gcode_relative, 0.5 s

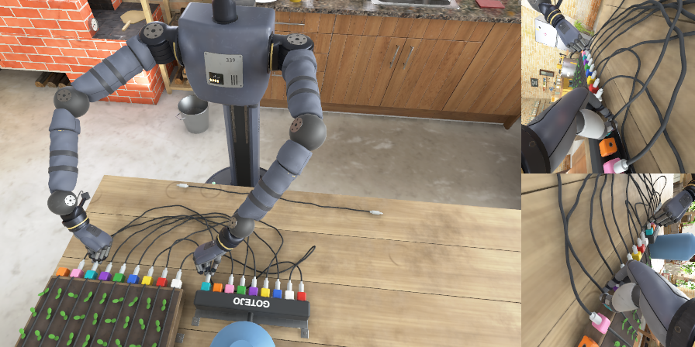R 671 -322 47, 53 -19 -83, -5 97 -25, 0, tips 17 38 125, 17 54 126, 6 45 63, -10 43 56, -22 42 51. L 658 36 46, 47 4 -88, -7 100 0, 0, tips 18 -36 125, 18 -53 126, 7 -45 63, -10 -42 56, -22 -42 51. Base. Camera 971 241 990, -61 -8 -79, -14 99 1

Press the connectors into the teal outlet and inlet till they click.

T1 G91 G1 X0.0 Y0.0 Z0.0 A0.0 B0.0 C0.0 S0.6
T1 M100 (thumb) -1.8 -18.0 4.2
T1 M100 (index) -3.5 21.1 5.3
T1 M100 (middle) 0.0 -0.9 6.5
T1 M100 (ring) 0.5 -1.2 5.2
T1 M100 (little) 0.0 -0.7 4.3
T2 G91 G1 X0.0 Y-0.1 Z0.4 A0.0 B0.0 C0.0 S0.1
T2 M100 (thumb) -0.2 0.9 0.6
T2 M100 (index) -0.3 -1.2 1.0
T2 M100 (middle) 0.0 0.0 1.1
T2 M100 (ring) 0.1 0.0 1.1
T2 M100 (little) 0.7 1.0 1.1
